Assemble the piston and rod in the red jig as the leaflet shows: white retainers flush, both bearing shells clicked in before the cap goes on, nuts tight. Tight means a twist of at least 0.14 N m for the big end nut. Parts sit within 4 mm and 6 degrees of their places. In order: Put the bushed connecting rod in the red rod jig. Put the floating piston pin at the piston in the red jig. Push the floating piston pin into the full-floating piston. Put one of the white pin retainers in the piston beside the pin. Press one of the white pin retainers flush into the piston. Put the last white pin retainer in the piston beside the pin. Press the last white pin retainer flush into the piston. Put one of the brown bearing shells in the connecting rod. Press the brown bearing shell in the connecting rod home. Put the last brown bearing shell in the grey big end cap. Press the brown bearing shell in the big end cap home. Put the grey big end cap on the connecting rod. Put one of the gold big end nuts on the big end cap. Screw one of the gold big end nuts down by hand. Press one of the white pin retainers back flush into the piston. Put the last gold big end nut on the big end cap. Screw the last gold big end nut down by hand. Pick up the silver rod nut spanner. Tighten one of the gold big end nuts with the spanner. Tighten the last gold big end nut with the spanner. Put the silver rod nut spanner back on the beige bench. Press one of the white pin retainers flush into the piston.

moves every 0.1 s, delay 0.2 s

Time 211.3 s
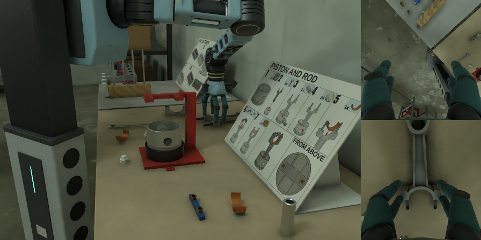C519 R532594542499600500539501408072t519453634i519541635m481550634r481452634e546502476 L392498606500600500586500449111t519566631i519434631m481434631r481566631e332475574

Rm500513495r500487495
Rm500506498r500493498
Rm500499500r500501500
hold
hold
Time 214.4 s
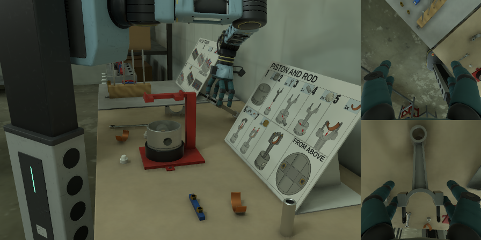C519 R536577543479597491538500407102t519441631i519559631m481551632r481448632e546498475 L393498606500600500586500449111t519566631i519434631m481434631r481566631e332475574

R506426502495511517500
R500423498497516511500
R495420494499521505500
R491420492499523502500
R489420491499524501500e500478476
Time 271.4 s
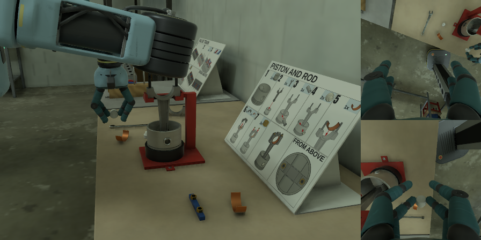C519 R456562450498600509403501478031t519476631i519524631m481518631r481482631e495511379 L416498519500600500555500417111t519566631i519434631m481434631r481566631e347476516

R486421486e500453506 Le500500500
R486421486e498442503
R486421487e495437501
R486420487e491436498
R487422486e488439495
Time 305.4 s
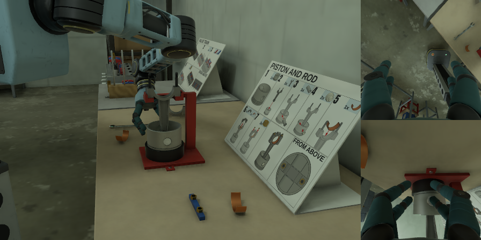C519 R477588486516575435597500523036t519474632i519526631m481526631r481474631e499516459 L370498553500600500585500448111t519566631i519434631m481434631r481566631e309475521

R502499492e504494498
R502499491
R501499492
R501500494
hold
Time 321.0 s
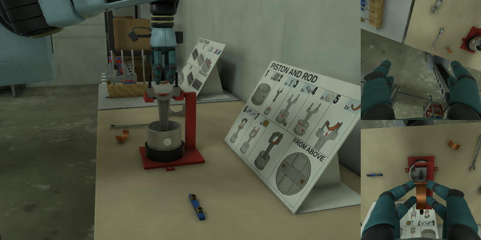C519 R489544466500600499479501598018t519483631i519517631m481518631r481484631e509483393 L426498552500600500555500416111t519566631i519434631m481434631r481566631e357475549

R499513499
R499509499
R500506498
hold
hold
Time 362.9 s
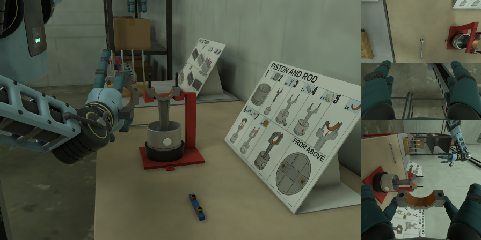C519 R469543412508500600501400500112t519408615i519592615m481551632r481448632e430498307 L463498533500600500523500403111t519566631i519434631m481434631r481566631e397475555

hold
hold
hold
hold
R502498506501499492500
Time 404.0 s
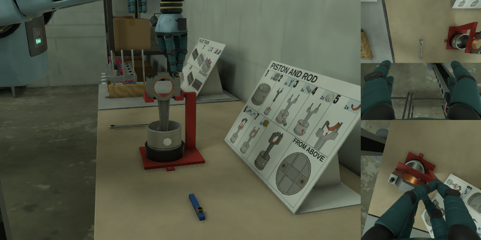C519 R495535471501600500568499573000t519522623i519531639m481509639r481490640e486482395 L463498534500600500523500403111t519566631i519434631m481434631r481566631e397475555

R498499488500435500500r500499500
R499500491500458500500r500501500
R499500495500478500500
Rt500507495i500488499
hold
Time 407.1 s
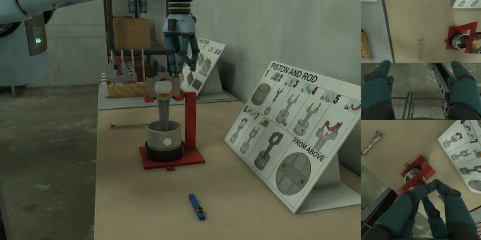C519 R500535473501600500593499463000t519522623i519531639m481507639r481492639e485481397 L463498534500600500523500403111t519566631i519434631m481434631r481566631e397475555

R488500495500424500500t500506494m500501500r500497500e503506495
R489500493500424501500m500502500r500497501e503505493
R490500491500423501500m500503501r500498500
R492500489500423500500t500507495m500504501r500499500
R494499487500423500500r500501500
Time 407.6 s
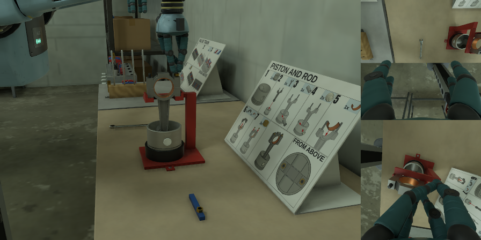C519 R495535472501600500575499566000t519522623i519531639m481507639r481489640e486482395 L463498534500600500523500403111t519566631i519434631m481434631r481566631e397475555

R496499486500424500500t500507495i500488499e504505489
R498500488499436500500m500501500
R499499492500458500500m500501500
R499502496m500499500r500499500
R499506498i500488498
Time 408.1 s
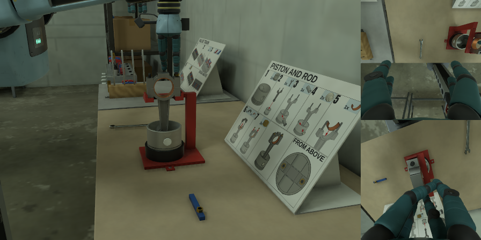C519 R493535468500600501489499599000t519522624i519531639m481511640r481490640e488484390 L463498534500600500523500403111t519566631i519434631m481434631r481566631e397475555

R499508500500509500500r500500499
R499506504500533500500t500507495r500498500
R500504507500554500500i500488499m500497499r500499500
R501503510500568500500t500506495r500502500e496497514
R504502510500574501500m500497499r500502500e496496514
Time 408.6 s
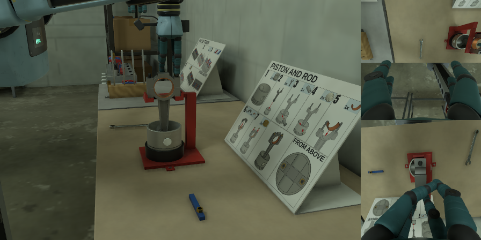C519 R493536468500600501487499599000t519523623i519531639m481511640r481488640e488485391 L463498534500600500523500403111t519566631i519434631m481434631r481566631e397475555

R506501509500577500500i500487500m500499500r500505499e495494513
R507501507500578500500t500505494m500498499e495494512
R509500505500577500500r500506499
R509501504501577500500m500497499r500506499
R511501502501577499500t500507495i500488499r500505499
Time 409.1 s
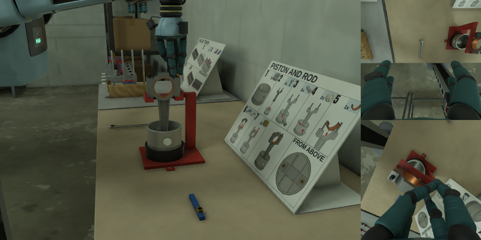C519 R495537472500600500572500569000t519523623i519532639m481513640r481487640e486483395 L463498534500600500523500403111t519566631i519434631m481434631r481566631e397475555

R511501500501577499500t500507495m500493499e498495503
R511501497500576499500m500492498r500505499
R510501496500564499500
R506501497500543500500m500494499
R503498498t500507495
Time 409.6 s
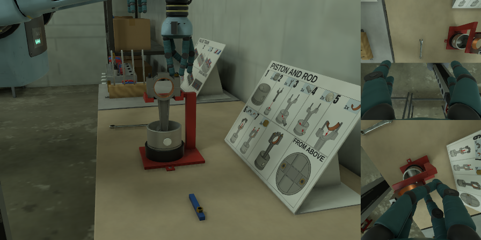C519 R499537473500600499597500474000t519522624i519531639m481514640r481488640e485482397 L463498534500600500523500403111t519566631i519434631m481434631r481566631e397475555

R500494498m500493499r500507498
R498492500501490499500i500488498r500508498
R494493501501467499500m500492498
R491496502501445499500m500493498e500500501
R488498501500432500500m500496499r500504499
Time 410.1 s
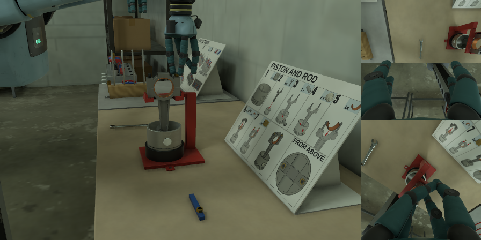C519 R501536472500600499582500442000t519522624i519532639m481511640r481489640e485481397 L463498534500600500523500403111t519566631i519434631m481434631r481566631e397475555

R487499499500426500500i500488499
R487500497500424500500m500501500r500499500
R488500495500424500500t500506494i500488500m500502501r500498501e503506495
R489500493500424500500m500503501e503504493
R490499490500424500500r500498501e503502492
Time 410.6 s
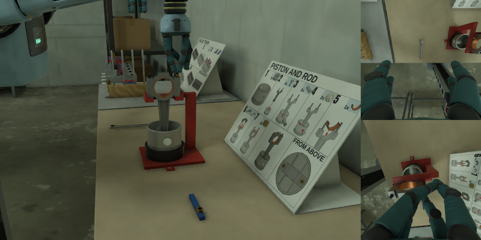C519 R496535473501600500595499531000t519523623i519532639m481507639r481492639e486483396 L463498534500600500523500403111t519566631i519434631m481434631r481566631e397475555

R492499489500424501500i500487500
R494499488499423501500m500501500r500499500
R497500487499423500500m500501500r500498500
R498500488500435500500m500500499r500500499
R499499492500458500500t500506495i500487499m500501500r500500499e502502494
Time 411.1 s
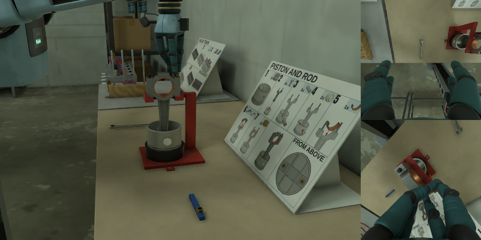C519 R494535470500600501534499594000t519522623i519532640m481510640r481490640e487484393 L463498534500600500523500403111t519566631i519434631m481434631r481566631e397475555

Rm500500499r500501500
R499500497500492500500m500500501
R499500498i500488498
Rt500507495
Rr500499500
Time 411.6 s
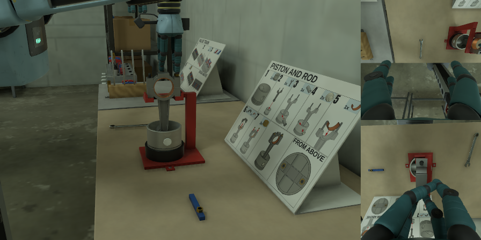C519 R493535467500600501477499597000t519522624i519531640m481511640r481490640e488485390 L463498534500600500523500403111t519566631i519434631m481434631r481566631e397475555

hold
R499502499m500501500r500499500
R499506499
R499508501500512500500t500506494i500487500
R499506504500534500500m500501500r500499500
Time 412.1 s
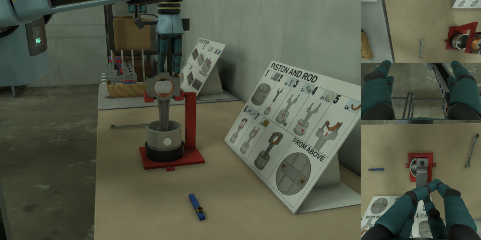C519 R493535467500600501477499597000t519523623i519532639m481511640r481489640e488485390 L463498534500600500523500403111t519566631i519434631m481434631r481566631e397475555

R500504508500555500500i500487500m500499500r500501500e497498511
R501502510500568500500t500506495m500499500e496496513
R503500510500574500500m500499500r500504499e495493513
R505500509500575500500i500488499r500502500
R507500507500576500500
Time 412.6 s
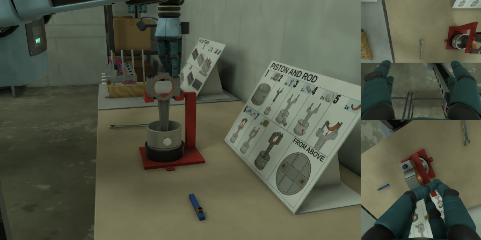C519 R494537470500600500540500592000t519522623i519532640m481513640r481486640e487485394 L463498534500600500523500403111t519566631i519434631m481434631r481566631e397475555

R508500506501576500500r500504499
R509500505501577499500i500488498m500498499r500502499e497497508
R510501503501577499500t500507495e498497506
R511501500500577499500m500498499r500504499e498496505
R511501498501576499500i500488499m500495498r500505499e499496501
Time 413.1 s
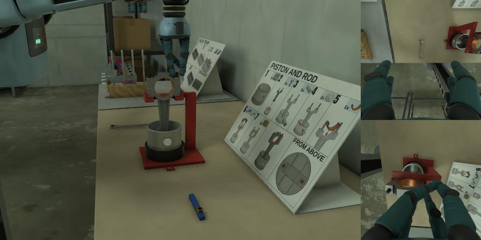C519 R497537472500600499599500514000t519522623i519531639m481513640r481488640e485483397 L463498534500600500523500403111t519566631i519434631m481434631r481566631e397475555

R509501497501564499500t500506495r500503500e499495499
R507501498501543499500m500498500r500504499e499496499
R505499499t500505494i500487500m500502501e500499501
R503495500e499497500
R500493500501490500500i500487500m500499500
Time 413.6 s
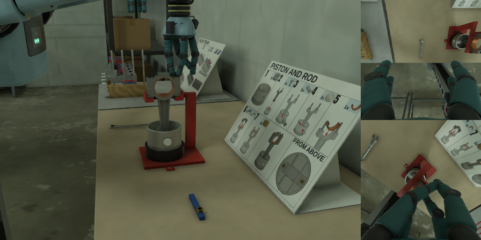C519 R500537472500600499583499444000t519523623i519532639m481511639r481489640e485481397 L463498534500600500523500403111t519566631i519434631m481434631r481566631e397475555

R496494501501466500500t500506495
R491496501500445500500i500488499m500497500r500506499
R488498500500432500500r500506499
R487499499500426500500m500499500e501504499
R487499497500424500500r500502500e502504496
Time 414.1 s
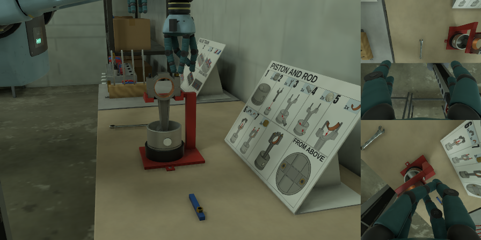C519 R499535473500600499598500481000t519522623i519531640m481511640r481492639e485482397 L463498534500600500523500403111t519566631i519434631m481434631r481566631e397475555

R488499495500424500500t500507495m500501500e502503494
R489500493500424500500e503504493
R490500491500424501500m500500499r500498500e503504491
R492499489500423501500i500488498m500499500r500496501
R494499488500423500500
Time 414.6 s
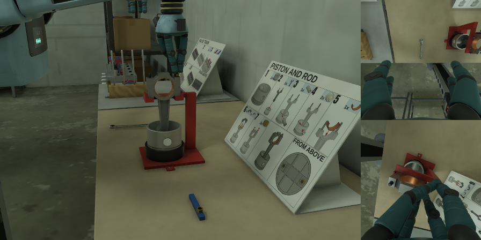C519 R495535471501600500568499573000t519522624i519531639m481511640r481494639e486483395 L463498534500600500523500403111t519566631i519434631m481434631r481566631e397475555

R496499487500423500500
R498500488500436500500i500488499m500502500
R499500491500458500500m500501500r500499500
R499502495e501502498
R499506498t500506494i500488500m500497499e500500501
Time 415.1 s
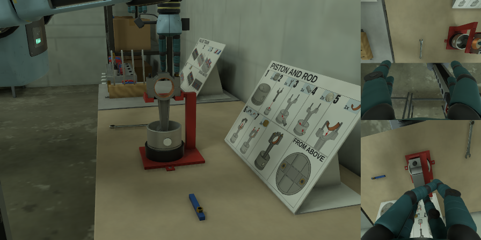C519 R493535468500600501488499599000t519523623i519532639m481511640r481490640e488485391 L463498534500600500523500403111t519566631i519434631m481434631r481566631e397475555

R499508501500509500500m500499500
R499507504500533500500
R500504507500554500500t500506495r500503499
R502503509500568501500m500496499e496496513
R504501509500574501500r500503499
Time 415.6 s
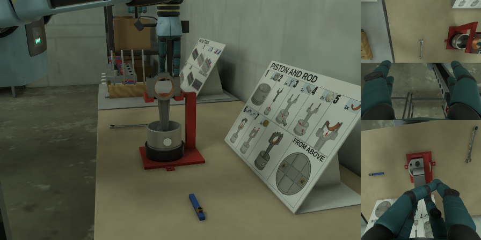C519 R493537469501600501502499600000t519522623i519532639m481515641r481488640e488486391 L463498534500600500523500403111t519566631i519434631m481434631r481566631e397475555

R506501509500577500500i500488499r500501500
R507500507500577500500m500494498
R509500505500577499500m500493498r500502499e496496510
R509500503501577499500t500507495e497495508
R510501502501577499500i500488498m500493499r500502499e497494505
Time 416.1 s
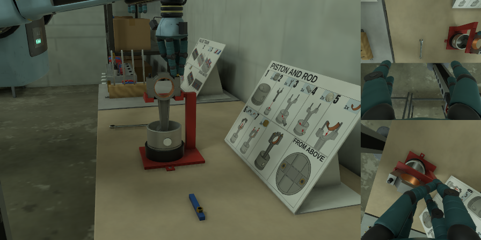C519 R495537472500600500579500562000t519522623i519531639m481514640r481488640e486484395 L463498534500600500523500403111t519566631i519434631m481434631r481566631e397475555

R510501501501577500500m500494499
R510501499501577500500m500494499r500501500
R509501498501565500500t500506495m500494499
R507502498500544499500i500487499
R504499498i500487500r500501500
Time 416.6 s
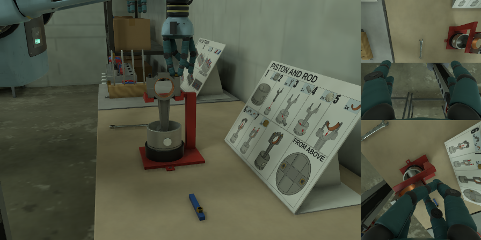C519 R499537472500600499594500466000t519523623i519532639m481511640r481489639e485483397 L463498534500600500523500403111t519566631i519434631m481434631r481566631e397475555

R502495499t500506495r500503499
R499493501501491499500t500506494i500487500r500504499
R495494502501467500500m500496499r500504499e499497501
R491496502501445500500i500487499r500503500
R488498501501432500500t500506495m500497499r500502500
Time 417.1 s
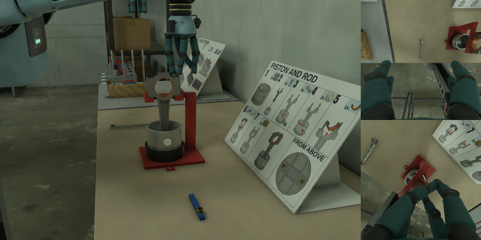C519 R500535472500600499586499449000t519523623i519532640m481508639r481488639e485482397 L463498534500600500523500403111t519566631i519434631m481434631r481566631e397475555

R487499499500426500500m500499499
R487499497500424500500e502505497
R488499495500424500500m500501500e502503495
R488500493500424500500m500502501e503503493
R490500491500424501500m500503501r500499500e503504491
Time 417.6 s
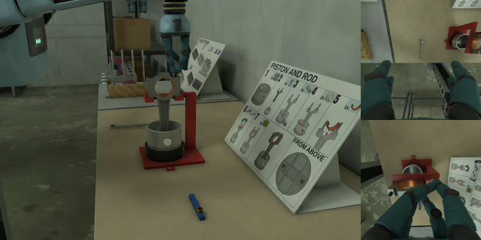C519 R496535473501600500591499541000t519522623i519531639m481506638r481490640e486483396 L463498534500600500523500403111t519566631i519434631m481434631r481566631e397475555

R492500489500424501500i500488498
R494500487500423500500t500507495
R496500487500423500500m500501500
R498500488500436500500i500488499m500501500
R499500492499458500500t500506495
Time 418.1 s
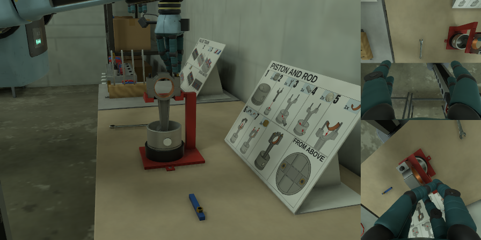C519 R494535469501600501524499597000t519523623i519531639m481510639r481490639e487484393 L463498534500600500523500403111t519566631i519434631m481434631r481566631e397475555

R499499495499478500500m500499500
Ri500487500
hold
Rm500499500
Ri500487499
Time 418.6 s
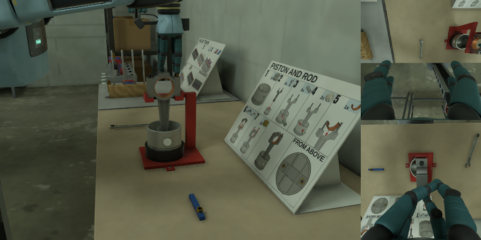C519 R493535467500600500476500597000t519523623i519532639m481510640r481489639e488486391 L463498534500600500523500403111t519566631i519434631m481434631r481566631e397475555

R499502498e500499500
R499506499
R499508501500513500500
R499507504500534500500
R501505507500555500500r500501500e497498509
R502504508500568500500i500487498e496495511
